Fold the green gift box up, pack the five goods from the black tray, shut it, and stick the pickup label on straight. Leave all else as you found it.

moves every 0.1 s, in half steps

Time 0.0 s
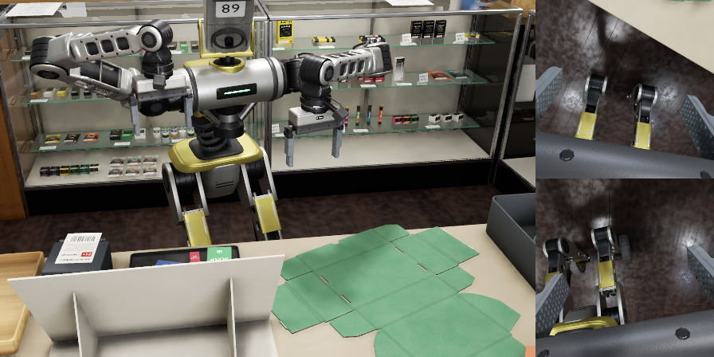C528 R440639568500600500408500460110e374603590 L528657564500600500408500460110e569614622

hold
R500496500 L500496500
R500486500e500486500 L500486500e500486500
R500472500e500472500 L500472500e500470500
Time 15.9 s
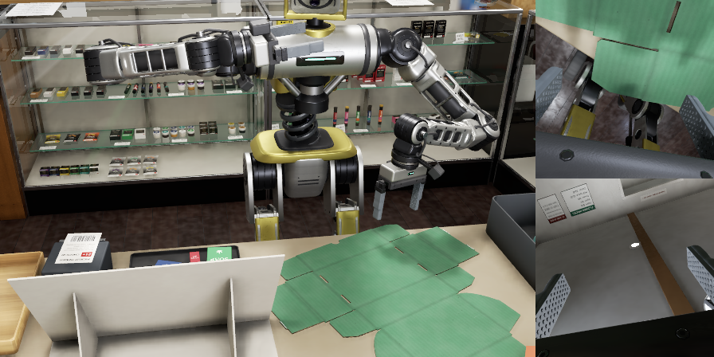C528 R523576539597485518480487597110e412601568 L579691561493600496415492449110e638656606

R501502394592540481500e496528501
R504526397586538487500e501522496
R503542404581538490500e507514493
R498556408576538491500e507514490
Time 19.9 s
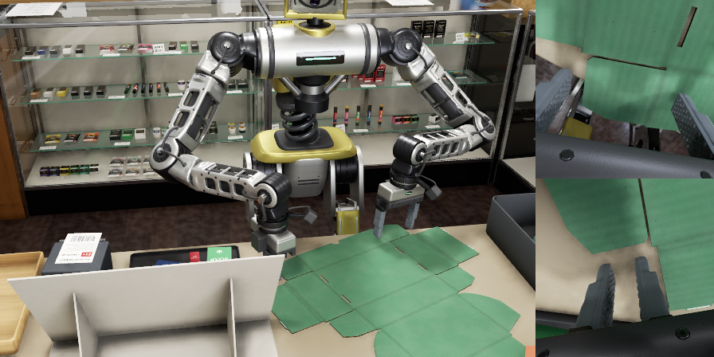C528 R504705515500600501551501414021e446655558 L578704559492600496414491450094e637658609

R516506507 L484504490
R511502506 L486504492
R508498506 L489500494499500501500
R503496508500502500500 L494496497497502503500
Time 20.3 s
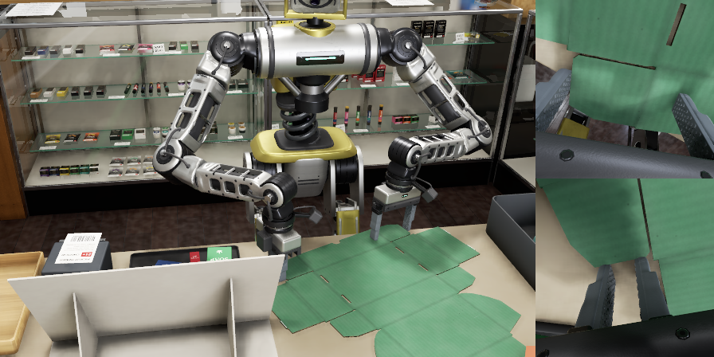C528 R506705517500600500551500414021e448655558 L577704558494600497414493449095e634660606

R503494540501510499500 L507494507499512504500
R506494574501520499500 L521494516499522504500
R509498590501526499500 L528496520497526503500
R510500592501526499500 L528496520499526501500
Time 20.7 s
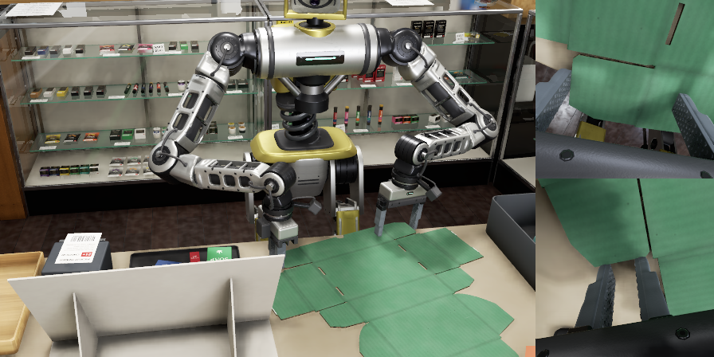C528 R506704529499600500539500408021e444658564 L581704561493600497408492461095e639655610

R512500590501526499500 L525496517500526503500
R514498585501524499500 L523498514500526503500
R511498557501516499500 L513498510500518503500
R507500527 L506498506
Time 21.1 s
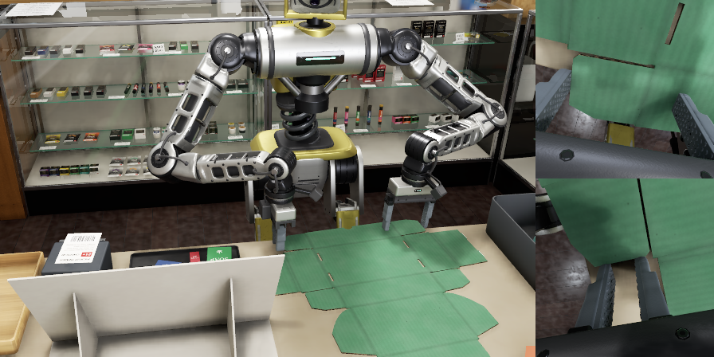C528 R507704545499600500523500403021e442662571 L587704565492600499403492477095e645650613

R493500507 L508498503
R486492500500500497500 L517492503499502501500
R506464503493500493500 L513466496494514500500
R540442511484500487540 L497442480490528499500
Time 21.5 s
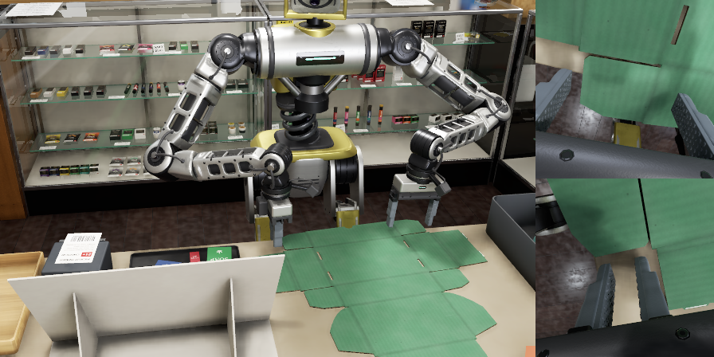C528 R507701547502600498523497403021e440661572 L589700564491600497402491482094e647647615

R572450518482500487540e541514482 L482448453490534499500
R593470528482498487540 L470464431490534499500
R603480532482498487524 L464472419490532499500
R605482534483498486500 L463474421489532497500
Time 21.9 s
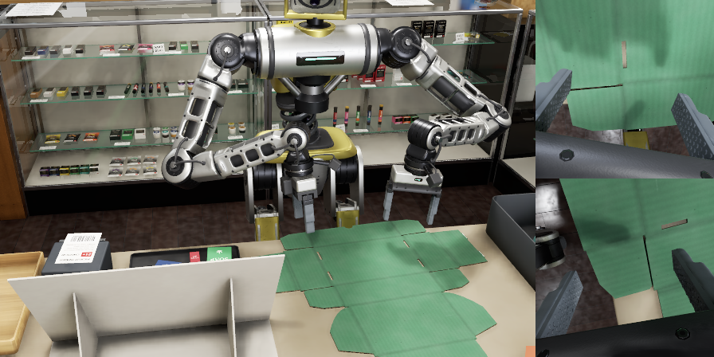C528 R526693552512598484522481404085e453666569 L584691551491599492401492508094e642649602

R605482534483498486500 L463474421489534497500
R598482529484498487500 L464474419490534499500
R559488517490500493500 L464474419490532499500
R518496507 L463474421487532499500
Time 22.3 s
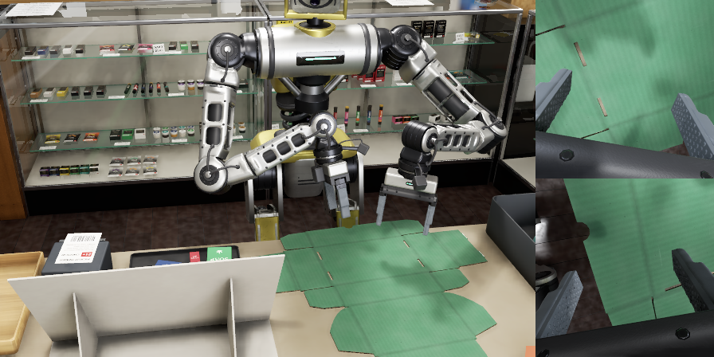C528 R545689559520594473521469407085e469670568 L576685533490599486406495534094e634649587

L463472421487534499500
L466474427490532499500
R500500500 L480486455493518499500
L494496486
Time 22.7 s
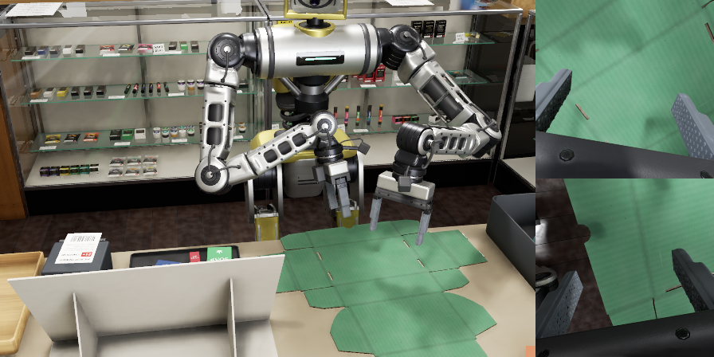C528 R545689559520594473521469407085e470670568 L570681519488598482415500553094e627646576

L500498500
hold
R499506499 L500508500500500500500
R500540497 L500546500
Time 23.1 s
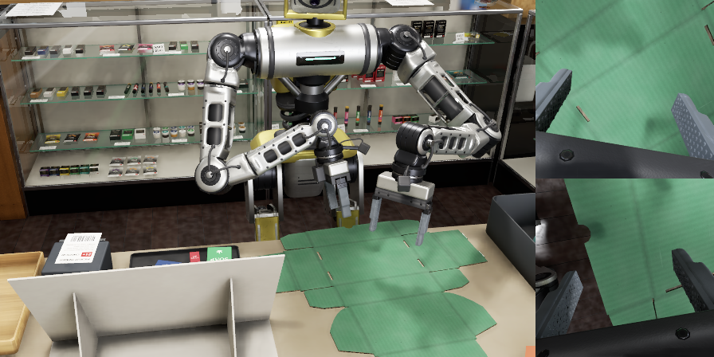C528 R545690559521594474521469407085e469670568 L570681518488597481415500553094e627646576

R500576497 L500586500
R500578494 L499604499
R500560489 L499600499
R503532480 L503574503
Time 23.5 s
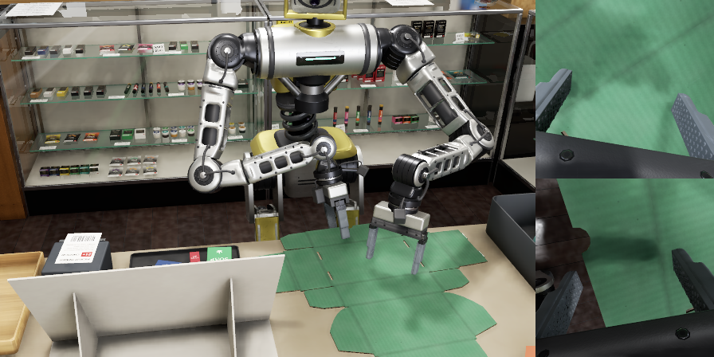C528 R545705557520594473521469407085e464671572 L569701518488598482415500553094e625653581

R506506477 L504542507
R506480483 L504522504
R504464487
R504448484
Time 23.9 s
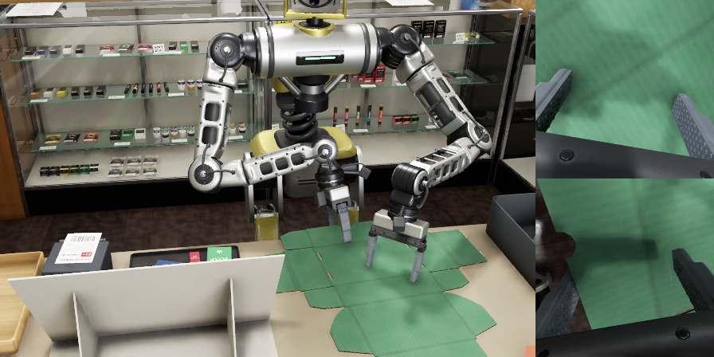C528 R546702554520594474521470407086e465670570 L569704518487597480415500553094e625654582

R504442476500500497475
R504446470507498490500
R501456462514496480466 L503524508
R501472453520494477500
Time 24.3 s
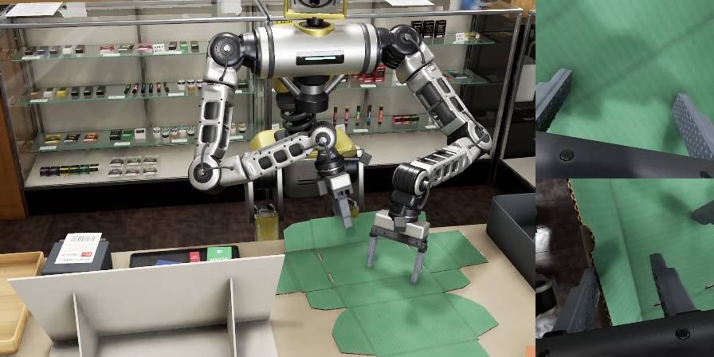C528 R547691550528594480521474406038e465668566 L570704518487597480415500553094e625654582

R503486441521494479500
R504506431520496480500
R505524429516498484500
R503528449508498491500
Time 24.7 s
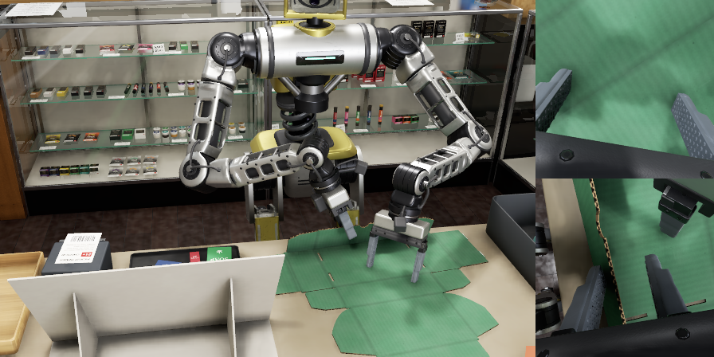C528 R548692537542591496522486403038e462665563 L570704518487597479415500553094e625654582

R501520473
R499512487
hold
hold
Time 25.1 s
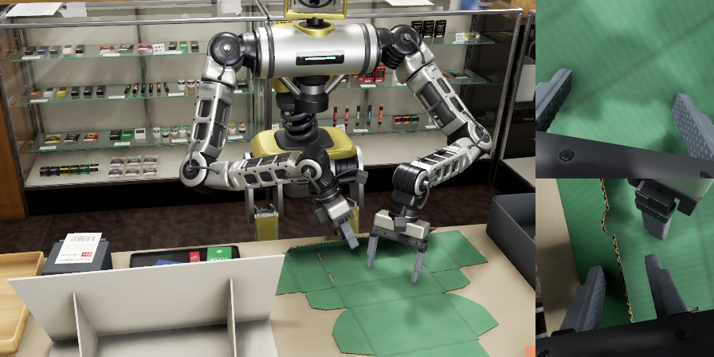C528 R549694534543590498522487403038e462665563 L570704518487597479415500553094e625654582

R485478527506502503500
R466454559511502506500
R445454567514500508500
R425468561517500511500
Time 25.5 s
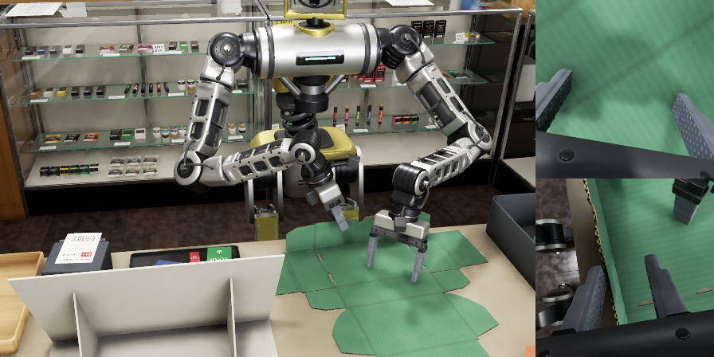C528 R542687544540592503522494403038e457665564 L570704518487597479415500553094e625654582

R414484555513500510500
R411496553504500507500
R411510550501500507500
R418524543500498508500e424484554
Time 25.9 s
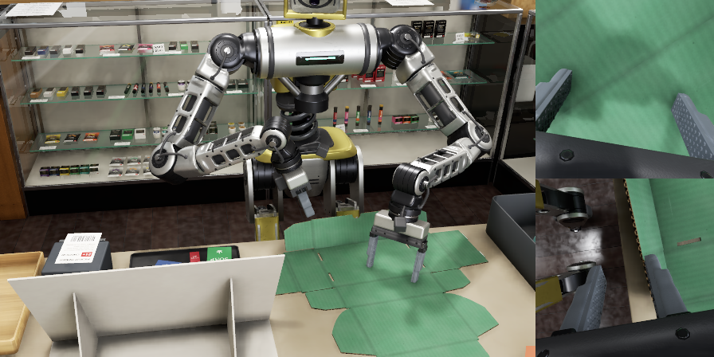C528 R522685555535594507522500402038e440662572 L570704518487597479415500553094e625654582

R439554521499498516500
R463578494497500523535
R491558455494500528500
R515522425493500533500
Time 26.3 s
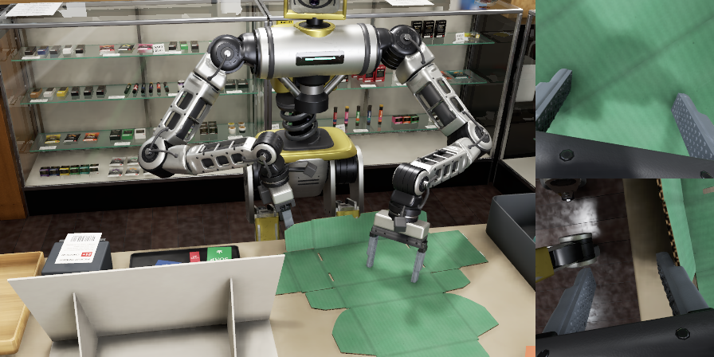C528 R514697554521598504522499402072e437662575 L570704518487597479415500553094e625654582

R541510428494500534500e593494409
R566512450499498530500e597476402
R586512479501498516500e590472418
R600514501503496503470e585486449
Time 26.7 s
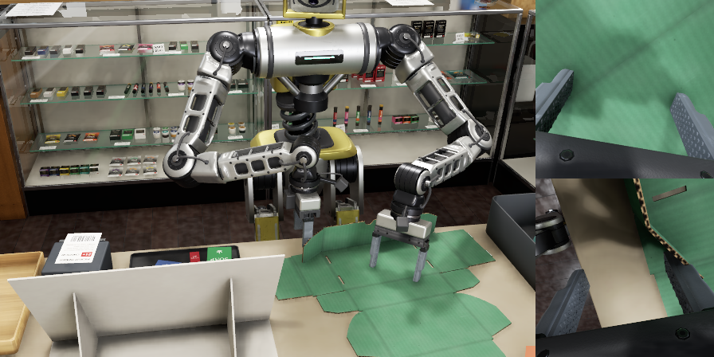C528 R523696542500600498519498402072e455658557 L571704518488597480415500553091e626654583

R499504496501500501500 L503504497500500500500
hold
R496508507504498501529
R500508506504498501500
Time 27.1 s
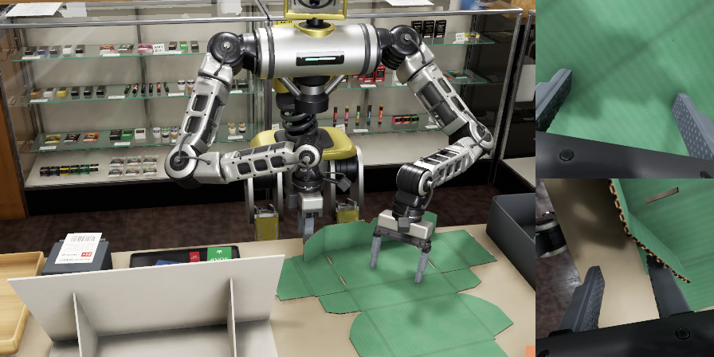C528 R523696541499600497518497402043e454658557 L572704518488597480415500553094e626654583

hold
L500504500
R497506500504496499500 L500506500
R490512504507488490500 L499516504
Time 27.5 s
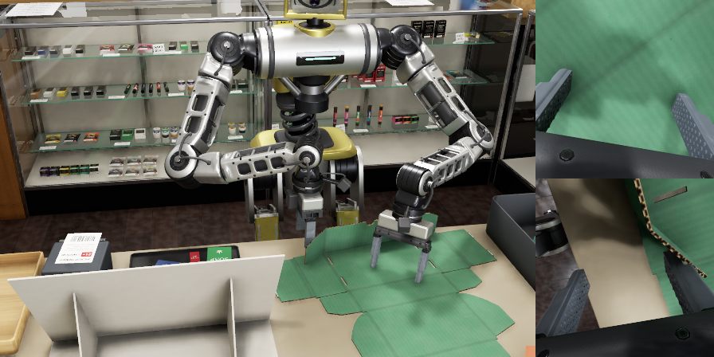C528 R523696542500600498520498402071e454658557 L572704518488597480415500553094e626654583

R489518503510482487500 L499526507
R504518487508488497500
R524516473504496507500
R548508466500500508504 L499528507
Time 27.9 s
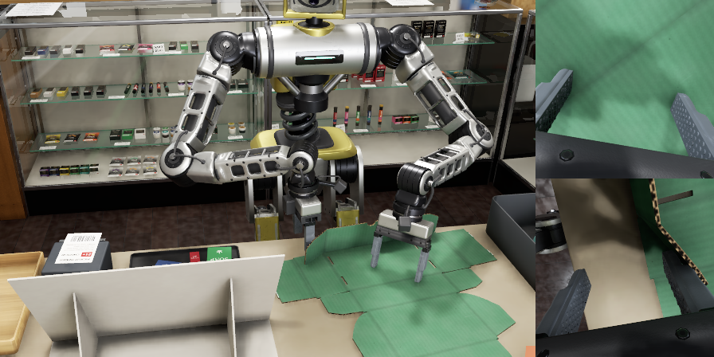C528 R522698540503600501527500404068e453657557 L572704517487597479415500553091e626654583

R566508476501498507500
R586506496
R500504497501500501500 L503504497500500500500
hold
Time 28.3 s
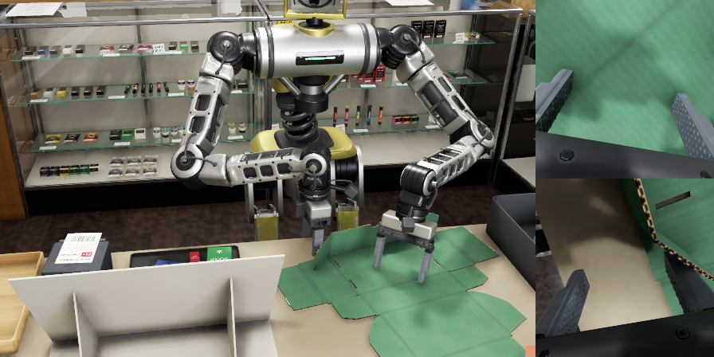C528 R526698537499600499523499403073e458657555 L573704517486597480415499553094e627653583

hold
hold
hold
hold
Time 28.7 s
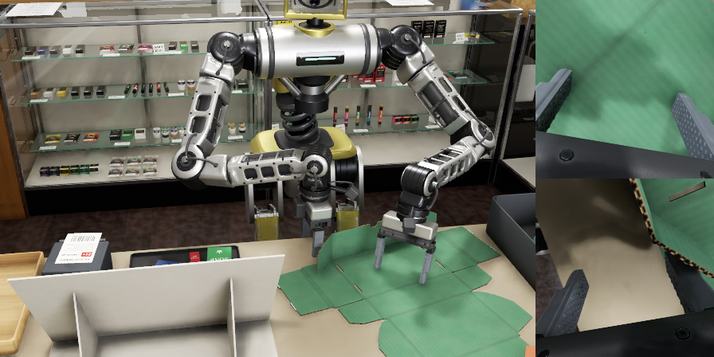C528 R526698536498600500524501403073e459657555 L574704517487597479415500552093e627653583

R499500490497490494468 L499506501
R494502483494480489500 L497512503
R493504482493476487500
R493506484493480487500 L496512504
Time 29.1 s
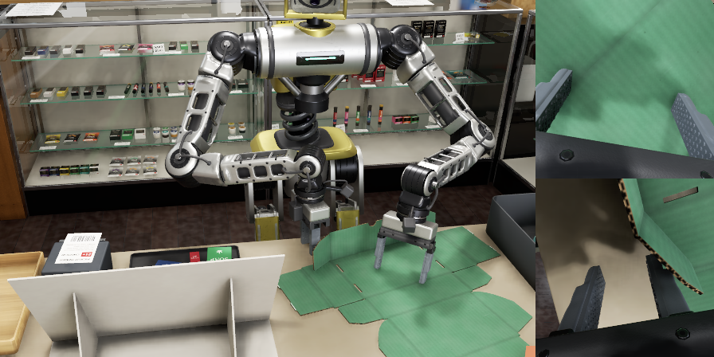C528 R525699534504600497536495407040e454656555 L574704517487597479415500552093e627653584

R487508499490492484500 L484512510501504499500
R479510518486504480500 L472512517501510499500
R472508537483512480500 L460512523501516499500
R470506544482516484500 L453512524500520500500
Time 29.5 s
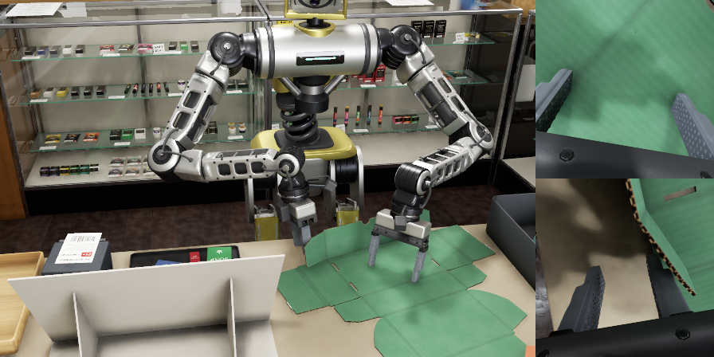C528 R521700537518598487534481408041e442656563 L569704519486597480418500558093e626654583

R472508542480518486500 L452512526500520500500
R476508538483516486500 L456512524501518499500
R484504524489508492500 L470512516
L486512509
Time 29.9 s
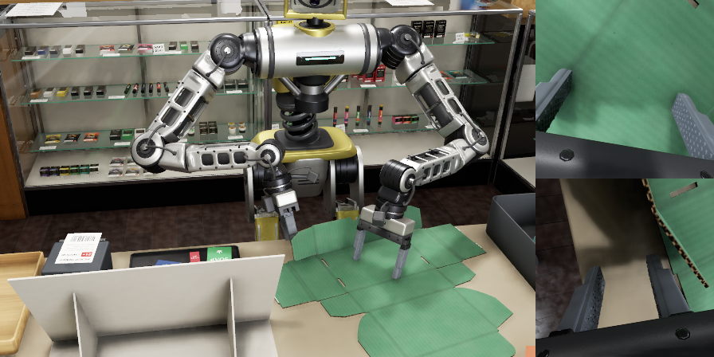C528 R516701545524593472522467408041e432656573 L561704523484597482426500567093e623655582

L494512503500502500500
hold
L497512503
R500500500
hold
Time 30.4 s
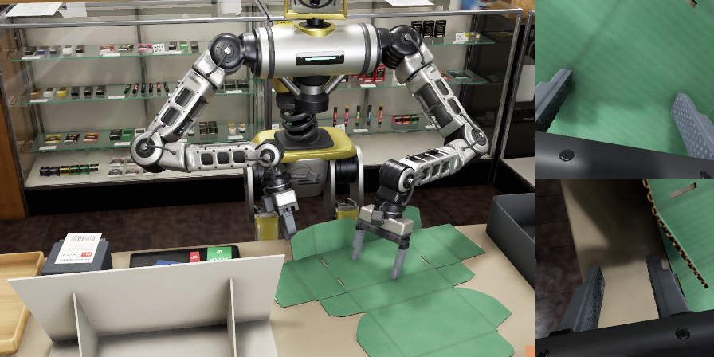C528 R516701545524593472522467408041e432656574 L561704523483597482426500567093e623655582

R500500497501498499500 L501504501501494499500
R499500496501494499500 L508488497501482499500
R497500494500490500500 L524480490501472499500
R496500496499490501500 L540484483500470500500
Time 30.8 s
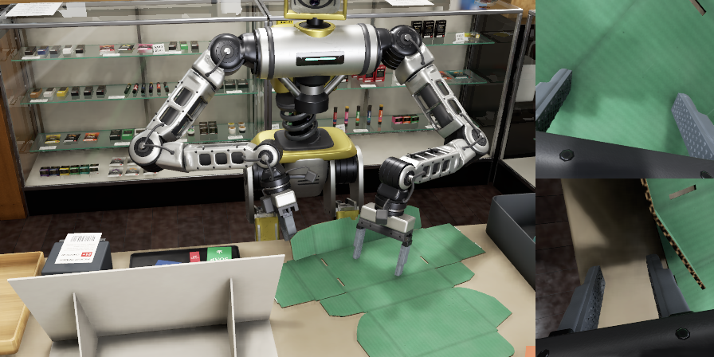C528 R515701544526593474526467409041e431655573 L563702522486597481419500558094e623655582

R496502496500490500500 L548494480500470500500
R497502494500490500500 L552498479501470499500
R496500493500490500500 L541510484501478499500
R497500494500488500500 L521534499500490500500
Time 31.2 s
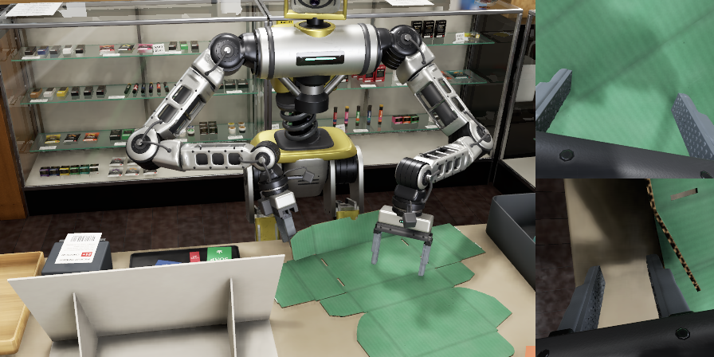C528 R515701543528593476533467411041e429653572 L574702518491597479408500540094e626654584

R504500479499490499500 L506540506
R517500449499496496500
R530502436501498496506 L501524504
R538500450506498494500 L501524504504500499500
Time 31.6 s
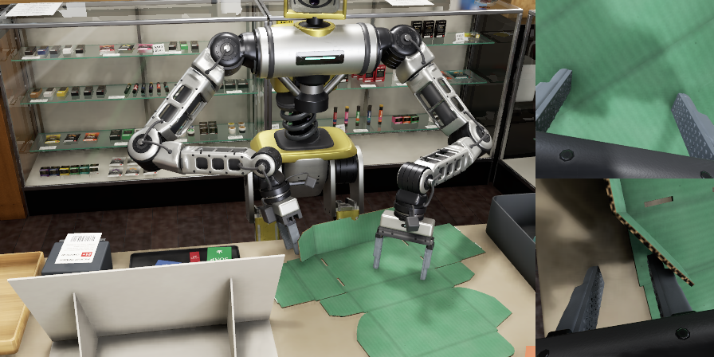C528 R518701534531592477536466413046e432653568 L574704518491597478408500539094e626655585

R544498476510498499526
R547494498514502511500
R552492515517504523500
R559492525516504530500
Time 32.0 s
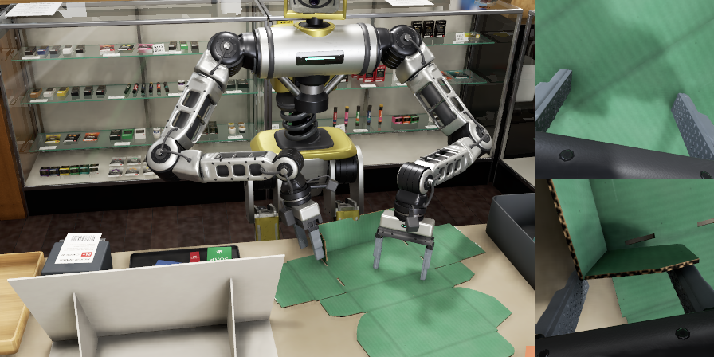C528 R528700533524596486537478410072e446656560 L574704518491597478408500539094e626655585

R561492530516504532468
R558492527518502530500
R547492521517502523460
R528496514510500513480
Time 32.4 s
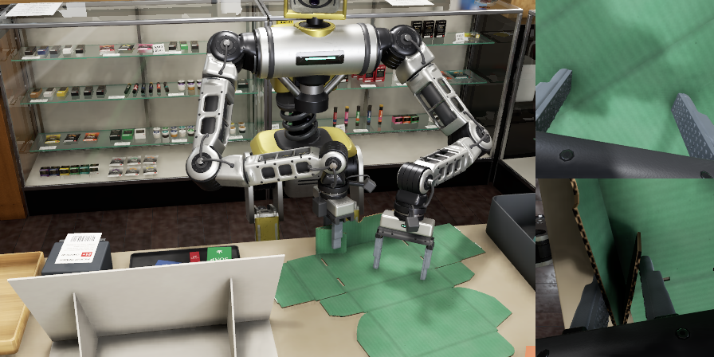C528 R540698540502600498538497408021e469657552 L574704518491597478408500539094e626655585

R511500506504500504500
R503500500503500500500
R501500499
hold
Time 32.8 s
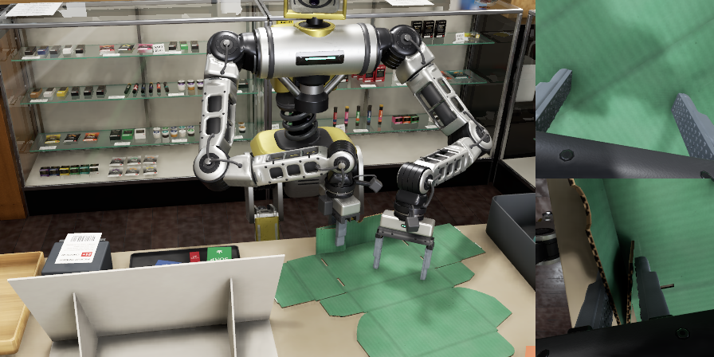C528 R541698541500600500538500408021e471657552 L574704518491597478408500539094e626655585

R501500499500500500490
R501500499500500500490
R500502500500500500494
R500502500500500500494
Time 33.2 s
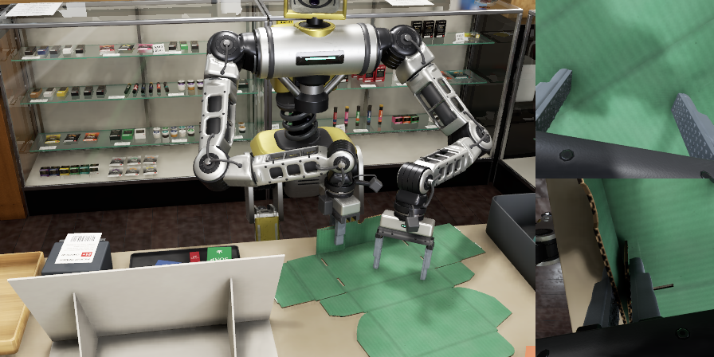C528 R541698541501600499538499407011e471657552 L574704518491597479408500539094e626655585

R500502500501500501495
hold
hold
R500502500503498500500
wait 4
L504486510504496501500
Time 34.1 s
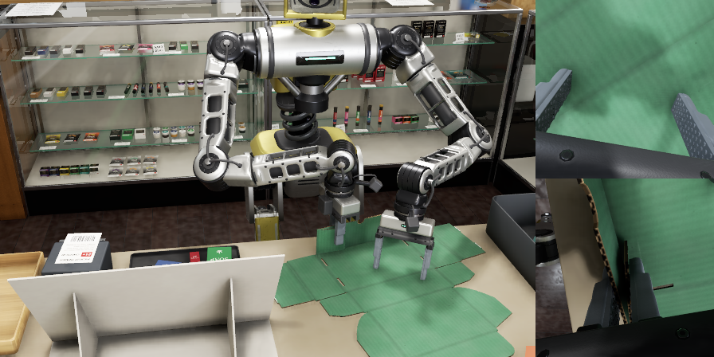C528 R541698541501600499538499407011e471657552 L574704518491597478408500539094e626655585

L510452518506492503460
L521436535506484508460
R500502500500500500500 L533448558511478511460
R499502504500508500500 L540456571514474514460
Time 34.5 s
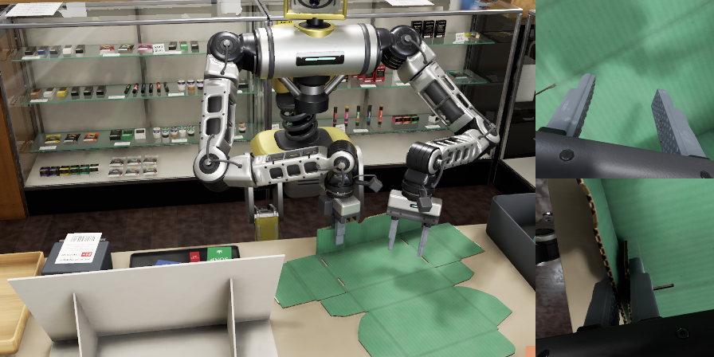C528 R541698541500600500538500408011e471657552 L579693527488598483404493528045e633653589

R496502510500516500500e493496499 L540458573514472517460
R494502511500520500500e492492494 L540462573514474514484
R494502511500520500500e493498499 L538468575514474514500
R497502511501518501500 L536482581514472514500e554460576
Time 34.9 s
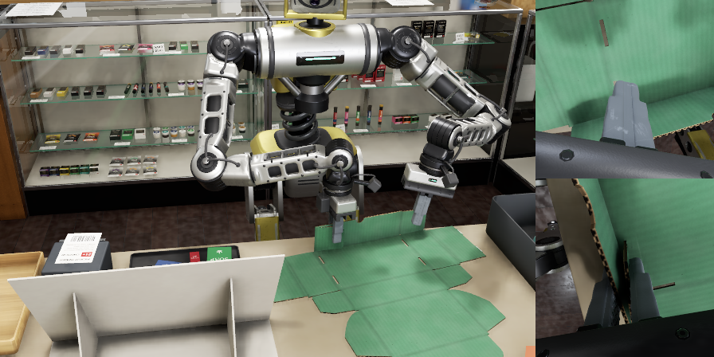C528 R540698543501600499526499403011e470656552 L587685543479597489402480507000e644648603

R499502510501514501500 L534494585514474514500
R499502507501508501500 L533500586514474514500
L530504581514476514500
L518502549509484508500
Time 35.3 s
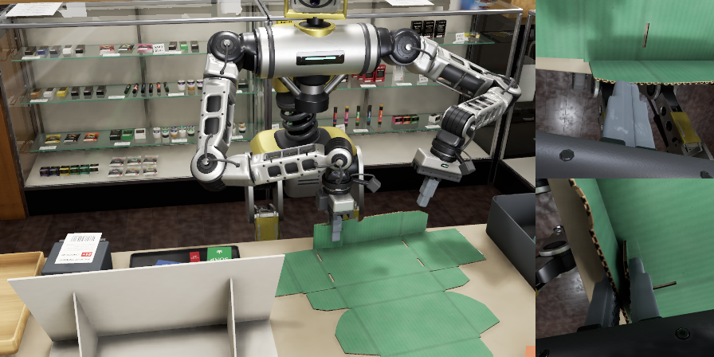C528 R540698544501600500520500402011e470657553 L594684562471595494406470485000e654634622

hold
hold
L500502500
R499500499497500500500 L499504504500500500500
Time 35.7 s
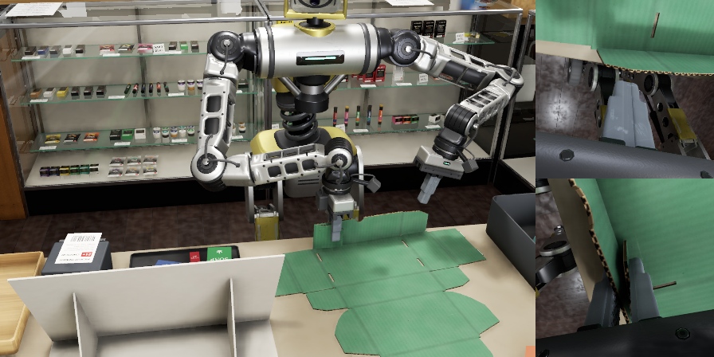C528 R540698544501600500520500402011e470657553 L595684563470595494407469482000e655631624

R500500500493490499500 L490510516501492499500
R500502503487482499500 L484522524501486496500
R500510503490486499500 L484550513500490492500
R500518503 L489570492503496489500
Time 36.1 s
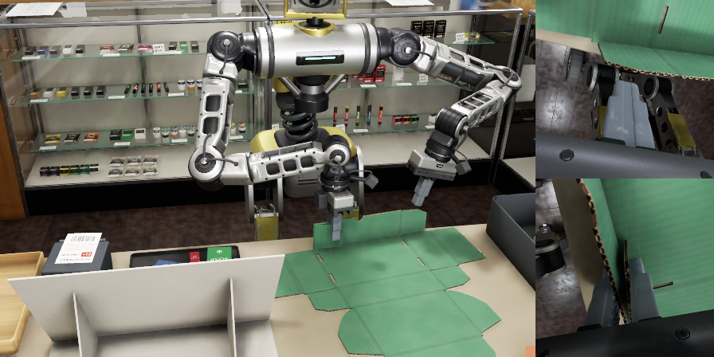C528 R540698545502600493527493404011e468657553 L592690567473596493407472475000e654634625

R500520500 L506552452504500482500
L514520418506500477500
L493502408504500484500
L462500417
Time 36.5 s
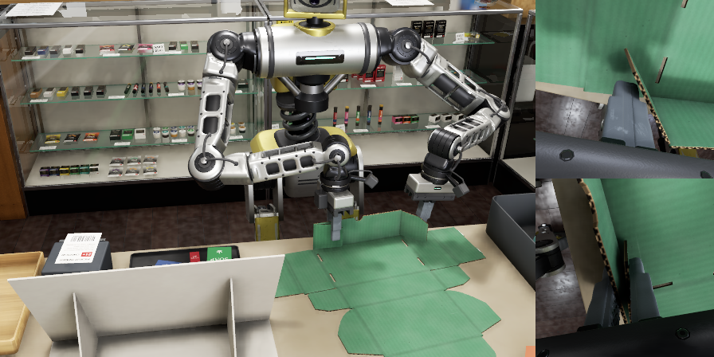C528 R540698544502600493527493404011e468657553 L592697553486599496404485474000e645649611

L436500442
L425500470
L431500499
L443500517
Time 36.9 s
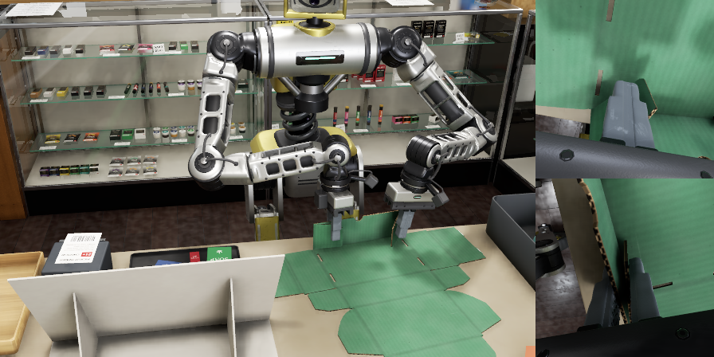C528 R540698544502600493527493404011e468657553 L578697545487599496404486474000e634657599

L462500524
L479500524
L492500514
L499502504
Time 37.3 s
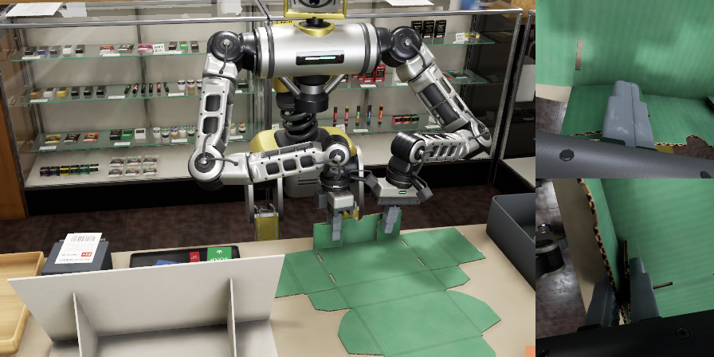C528 R540698545503600493527492404011e468657553 L572697550486599496404486474000e631659599

hold
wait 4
L500502497
hold
hold
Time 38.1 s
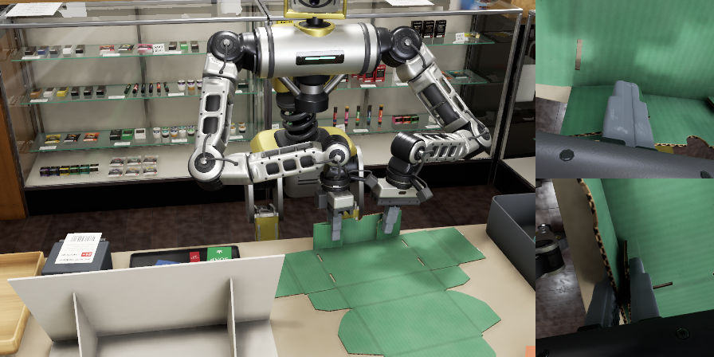C528 R540698544503600493527493404011e468657553 L572697550486599496404486474000e631659599

hold
L520488483500498500500
L540470472500496500500
L557450474
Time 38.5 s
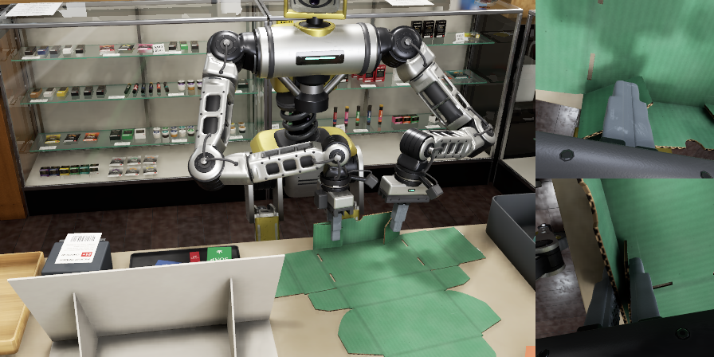C528 R540698544503600493527493404011e468657553 L577692546486599496405486473000e633657598

L561438479
R501516499508498503500 L549456470
R503510497516498504540 L531482458501500499500
R501510499511498503540 L524494453
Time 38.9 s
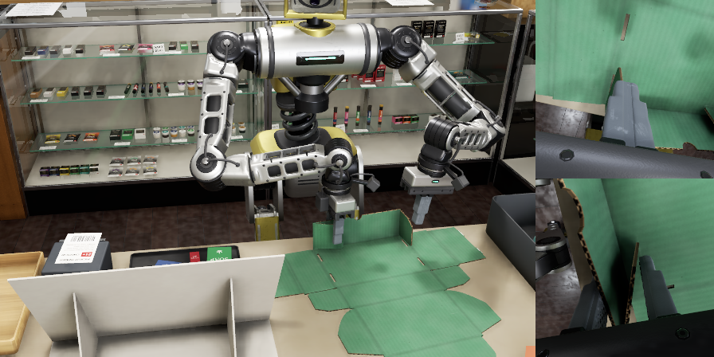C528 R540699544501600500528500404044e469657552 L587685539487599496405486473000e638651596

R503504497503498500540 L520496455501500499500
R503496492500498500540 L520496455500500497500
R504484484500502500540 L521496453
R501450487500510500517e503464469 L523496455500500497500
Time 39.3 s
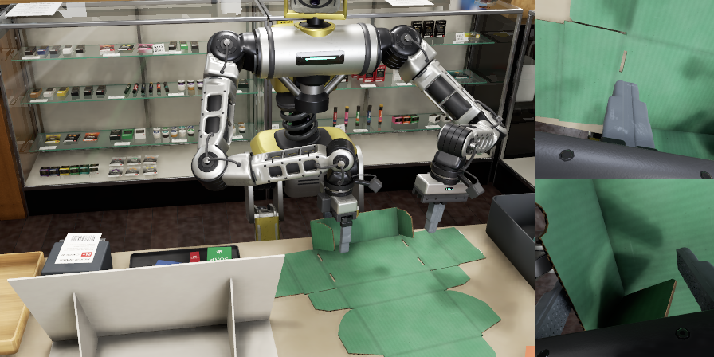C528 R541697542500600500527500404101e470656551 L592683529488599497405488473000e636649590

R499418493500518500500e498436451 L521496456
R494418486500526500500e496430451 L521498456
R494440475501530501500e493438462 L524500456500500497500
R494468463503534500500e491454475 L528510463
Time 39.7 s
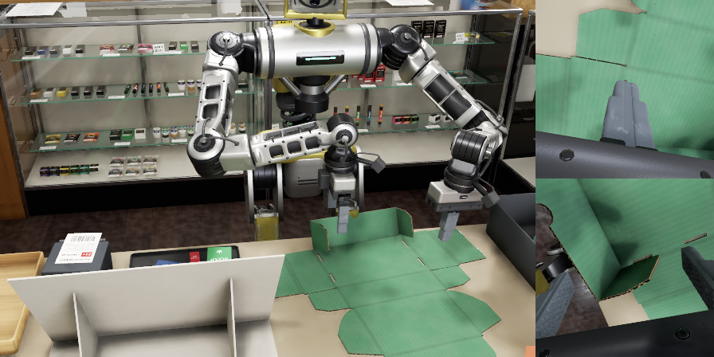C528 R540681538500600500507500400101e469642541 L597683519490599498404490473000e634647584

R494488455501536499500e491476489 L531522474500500497540
R494498449501536499500e494492497 L531532489500500497540
R496500448501534499500e499496499 L533538499500500497540
R494502449501534499500 L531542506500498497520
